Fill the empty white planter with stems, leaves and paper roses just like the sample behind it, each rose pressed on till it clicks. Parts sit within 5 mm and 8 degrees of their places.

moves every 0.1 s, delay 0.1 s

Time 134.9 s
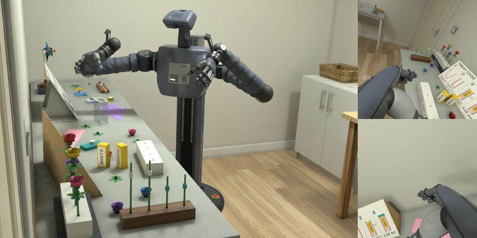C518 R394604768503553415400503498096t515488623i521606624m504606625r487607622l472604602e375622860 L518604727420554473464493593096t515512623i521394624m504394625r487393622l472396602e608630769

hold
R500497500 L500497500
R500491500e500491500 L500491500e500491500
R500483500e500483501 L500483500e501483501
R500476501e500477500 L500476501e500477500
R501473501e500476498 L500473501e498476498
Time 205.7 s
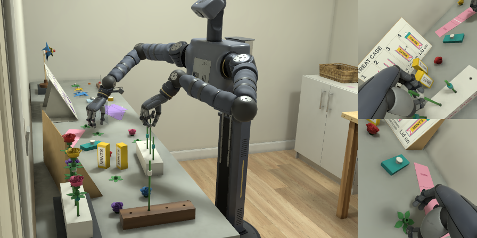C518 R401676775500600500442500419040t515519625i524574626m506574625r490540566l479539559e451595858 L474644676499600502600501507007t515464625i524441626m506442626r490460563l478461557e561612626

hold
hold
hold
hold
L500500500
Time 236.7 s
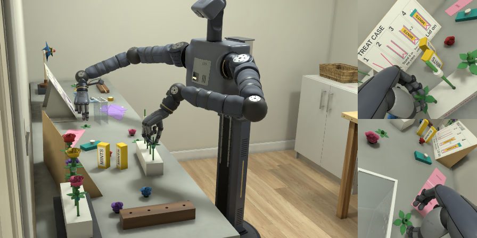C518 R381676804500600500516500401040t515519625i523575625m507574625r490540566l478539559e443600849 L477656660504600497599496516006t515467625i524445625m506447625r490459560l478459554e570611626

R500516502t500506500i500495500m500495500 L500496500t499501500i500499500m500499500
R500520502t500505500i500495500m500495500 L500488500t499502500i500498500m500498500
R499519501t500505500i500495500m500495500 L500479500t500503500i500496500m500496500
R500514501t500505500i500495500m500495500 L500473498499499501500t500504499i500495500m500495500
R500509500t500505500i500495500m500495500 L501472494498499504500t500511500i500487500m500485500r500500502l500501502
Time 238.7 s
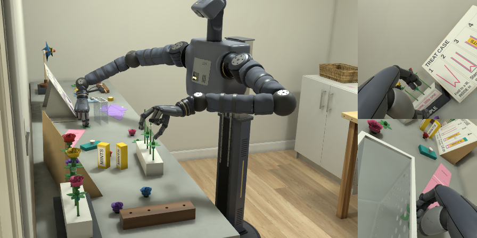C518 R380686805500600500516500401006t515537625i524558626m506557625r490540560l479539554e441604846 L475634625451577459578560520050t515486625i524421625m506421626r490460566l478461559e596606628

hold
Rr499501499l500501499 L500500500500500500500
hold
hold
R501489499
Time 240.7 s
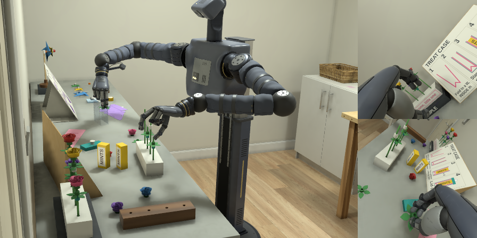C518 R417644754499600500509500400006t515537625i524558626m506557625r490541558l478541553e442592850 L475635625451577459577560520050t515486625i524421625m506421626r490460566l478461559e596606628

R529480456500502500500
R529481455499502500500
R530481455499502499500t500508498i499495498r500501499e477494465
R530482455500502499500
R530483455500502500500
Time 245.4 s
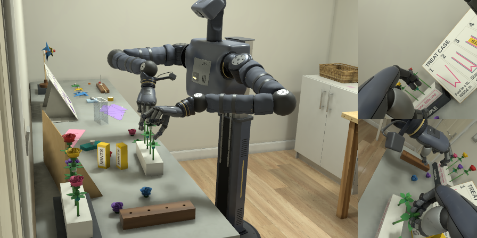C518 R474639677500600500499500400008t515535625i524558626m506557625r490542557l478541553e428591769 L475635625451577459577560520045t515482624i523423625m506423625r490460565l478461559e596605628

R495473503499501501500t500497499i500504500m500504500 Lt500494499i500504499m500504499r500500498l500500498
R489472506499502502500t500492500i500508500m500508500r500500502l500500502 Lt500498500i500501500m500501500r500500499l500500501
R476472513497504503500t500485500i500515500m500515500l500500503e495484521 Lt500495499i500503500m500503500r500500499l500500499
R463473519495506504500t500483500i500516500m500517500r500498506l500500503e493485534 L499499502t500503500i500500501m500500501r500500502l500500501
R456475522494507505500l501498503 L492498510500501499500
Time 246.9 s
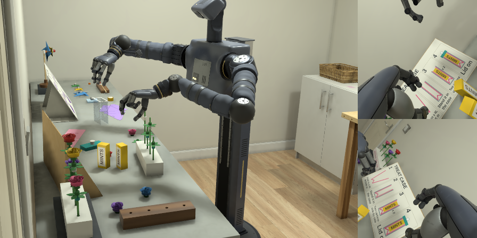C518 R414603702467591474465462414049t515514624i524579626m506579625r490540566l478539560e426582816 L452629668458587474590543501040t515481624i523426625m506426625r490460566l478461559e551612628

R453486523492510508500 L490502555502512491500
R453486523492510508500 L492502555502512492500
R452487523493509507500 L494505555502512491500e460496520
R452489523494508506500 L497507555502512491500
R454491522494507505500 L500509554501512491500
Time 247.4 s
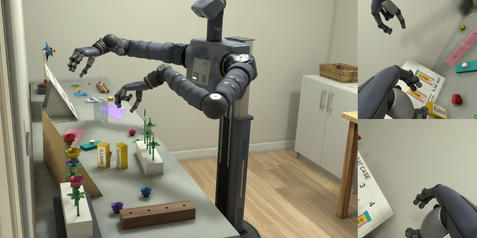C518 R387596713451581469457446428049t515514624i524579626m506579625r490540566l478539560e428586826 L446631698469594485594528481040t515481624i523426625m506426625r490460566l478461559e529611637

R463497518496505504500 L502513553501512491500
R474502512498503503500 L504515553502511491500
R487502506 L507520551502511491500
R496501502499501501500 L510524549502511492500e480509526
L511528545502510493500e484511524
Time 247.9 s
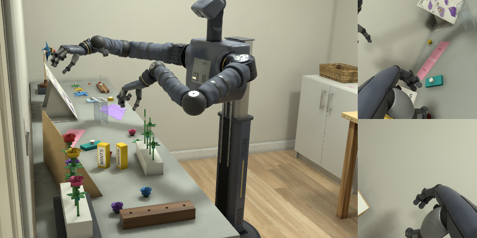C518 R372595720445577468455440434049t515514624i524579626m506579625r490540566l478539560e429588828 L447639724482598493592514464040t515481624i523426625m506426625r490460566l478461559e515614649

R502499500500500500500 L511532541502510493500
R501499500 L511538535502509493500
L510542529502508494500
L509546522501507495500
L507546515501507495500
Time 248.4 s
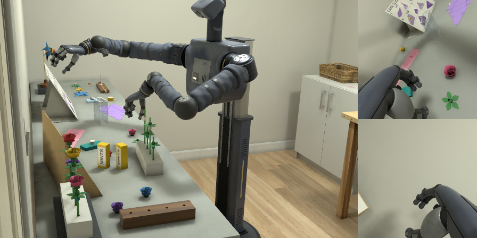C518 R372595720444577468455440434049t515514624i524579626m506579625r490540566l478539560e429588828 L453660747495600499585503447040t515481624i523426625m506426625r490460566l478461559e510625662

L505540509501505496500
L502530504501503498500
L501516501
hold
hold
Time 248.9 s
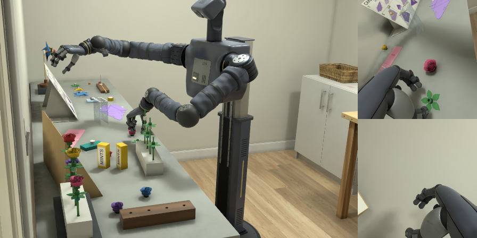C518 R372595720444577468455440434049t515514624i524579626m506579625r490540566l478539560e429588828 L454676750500600500581500442040t515481624i523426625m506426625r490460566l478461559e512631665

hold
L500508500t500495500i500505500m500505500e500500500
L500516500
L500520500i500505500m500505500
L500519500t500497500i500505500m500505500
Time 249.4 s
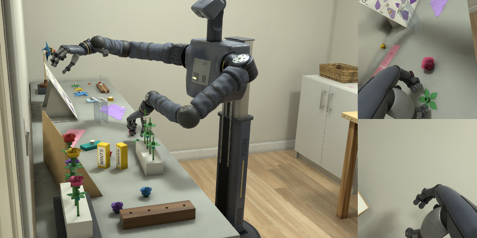C518 R372595720444577468455440434049t515514624i524579626m506579625r490540566l478539560e429588828 L454682750500600500581500442031t515476624i523430625m506430625r490460566l478461559e513633665

L500514500t500497500i500505500m500505500
L500509500t500497500i500505500m500505500
Lt500497500i500505500m500505500
Lt500497500i500505500m500505500
L500500500t500496500i500506500m500505500
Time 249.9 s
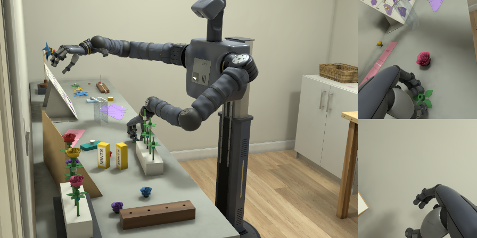C518 R372595720444577468455440434049t515514624i524579626m506579625r490540566l478539560e429588828 L454686750500600500581500442019t515472624i523438626m506438625r490460566l478461559e514635666

Lt500496500i500506500m500505500
Lt500496500i500506500m500505500
Lt499496500i500506500m500505500
Lt499496500i500506500m500505500
Lt500499500i500502499m500501499
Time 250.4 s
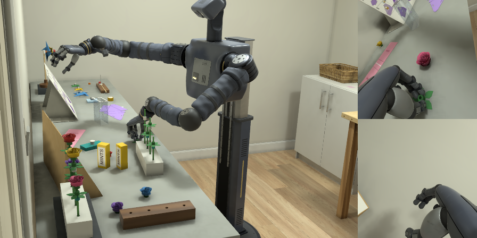C518 R372595720444577468455440434049t515514624i524579626m506579625r490540566l478539560e429588828 L454686750500600500581500442008t515468624i524445626m506445626r490460566l478461559e514635666

Lt501495498i499503498m500502498r500500499
Lt501492498i499504498m500503498r500500497l501500497
Lt501492498i500500499m500502499
Lt502494498i500499499r500500497
L500498500i500498499r500500497l500499498
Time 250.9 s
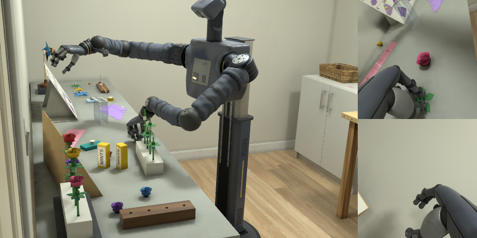C518 R372595720444577468455440434049t515514624i524579626m506579625r490540566l478539560e429588828 L454686750500600500581500442006t514468624i523449626m506445625r490460563l479461557e514635666

L501489500
L501478500i500501498r500499498l500499498
L500465498500499500500
L500455495500498500500
L502451492500497500500e491475490
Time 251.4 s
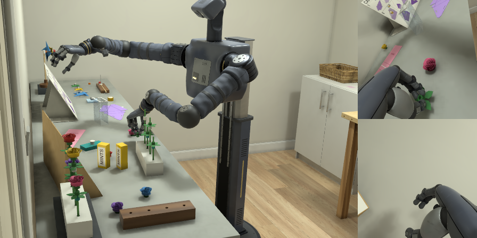C518 R372595720444577468455440434049t515514624i524579626m506579625r490540566l478539560e429588828 L455672749500600500582500443007t516467624i524446625m506445625r490459560l478460554e512629663

L503451489500497500500
L504451484500497499500t500495499i499503499m500503499r500499499
L505453481500496499500l500500499
L505455477500496500500t500494499r500499498
L506457474500497500500m500504498l500499499
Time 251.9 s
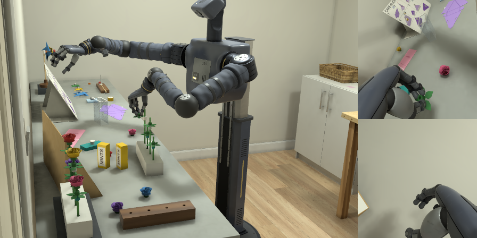C518 R372595720444577468455440434049t515514624i524579626m506579625r490540566l478539560e429588828 L457646740500600500586501449007t515467624i524447625m506445625r490458559l478460553e510616656

L507460470500497500500
L508463466499496499500
L508466463499496499500
L509470461500497500500
L510476459500498500500
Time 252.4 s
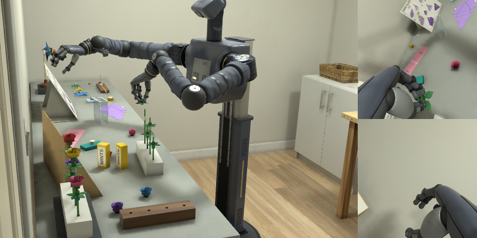C518 R372595720444577468455440434049t515514624i524579626m506579625r490540566l478539560e429588828 L461628724500600500589500454007t515467624i524447625m507445625r490458558l478459553e516607646

L509483460500498500500e529489473
L507494469
L504503480500499499500
L502505491
hold
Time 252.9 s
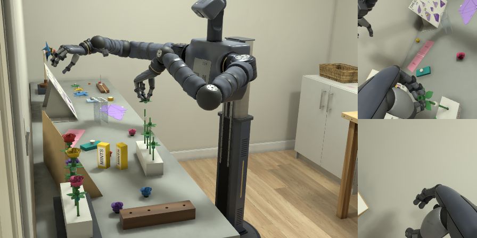C518 R372595720444577468455440434049t515514624i524579626m506579625r490540566l478539560e429588828 L466624708500600500590500457007t515467624i524447625m507445625r490458558l478459553e529604635

R500500500
hold
L500501500499500500500
L500505501497500501500
L500510502494500501500
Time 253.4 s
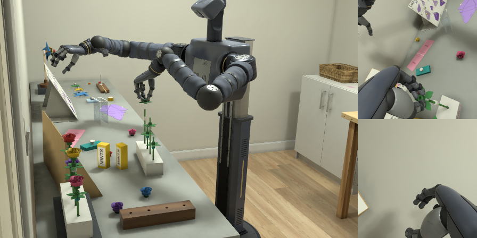C518 R372595720444577468455440434049t515514624i524579626m506579625r490540566l478539560e429588828 L466625708500600498590499457007t515467624i524447625m507445625r490458558l478459553e529604635

L500514503494500500500t501493498r499499499l500500499
L500514502496500500500
L500512500
L500509500
L500507500
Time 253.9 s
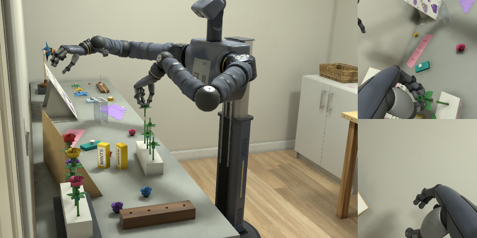C518 R372595720444577468455440434049t515514624i524579626m506579625r490540566l478539560e429588828 L466631709500600492590497457006t516467624i524447625m507445625r489457557l478459552e528606636

L500505500
L500505500
L500504500
hold
hold
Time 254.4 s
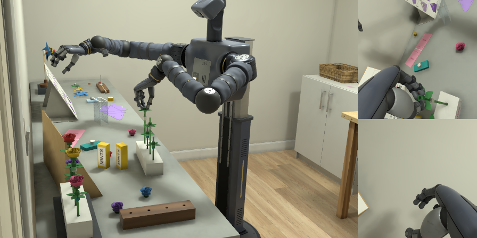C518 R372595720444577468455440434049t515514624i524579626m506579625r490540566l478539560e429588828 L466634709500600492590497457006t516467624i524447625m507445625r489457557l478459552e529607636

L501500500
hold
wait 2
L500505500
L500511500
L500514500
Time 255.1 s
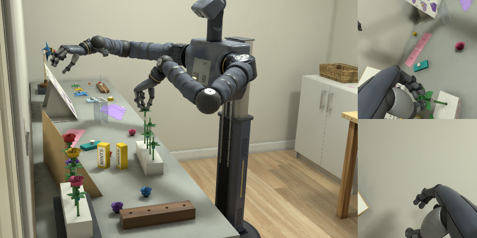C518 R372595720444577468455440434049t515514624i524579626m506579625r490540566l478539560e429588828 L466636709500600492590497457006t516467624i524447625m507445625r489457557l478459552e529609636

L500512500
L500510500
L500507500
hold
hold
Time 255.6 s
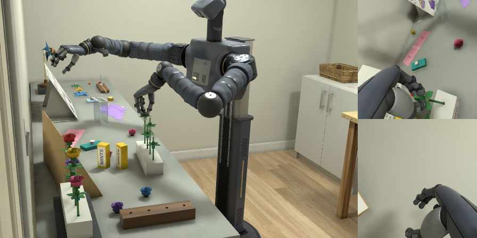C518 R372595720444577468455440434049t515514624i524579626m506579625r490540566l478539560e429588828 L466641709500600492590497457006t516467624i524447625m507445625r489457557l478459552e531612636

L500500500
hold
Lt501495499i499502500m499503499
L501498500t500498500i500501500m500501500
L501495500t500501500i500499500m500499500
L500487500t500502500i500498500m501498500
L500479501t500503500i500497500m500497500
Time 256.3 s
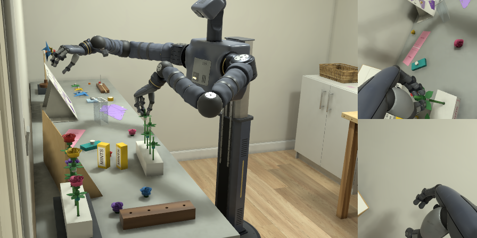C518 R372595720444577468455440434049t515514624i524579626m506579625r490540566l478539560e429588828 L466639709500600492590497457009t516468624i524446626m507444626r489457557l478459552e530610636

L500472503500500502500t500504500i500496500m500496500
L499469506501501504500t500511500i500485500m500486500r500500502l500500502
L498477513501502506500t500519500i499481500m500479500r501503504l501502505
L496488521502502509500t500524500i499476500m500474500r500501504
L494502529503502512500t499520500i500477500m500479500l500500503
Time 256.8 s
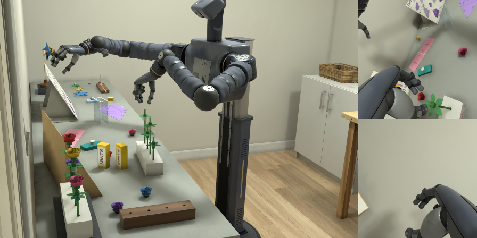C518 R372595720444577468455440434049t515514624i524579626m506579625r490540566l478539560e429588828 L465627712494600493590502455034t516480624i524432626m507430626r490458559l478459554e526605637

L493511535504503514500t499510500r500500502l500500502
L493517536505504516500t500503500r500500502l501501502
L493521536507504517500m499498500r500500502l501501502
L493526537508505516500r500500502
L492529539507506514500l500500501e504539520
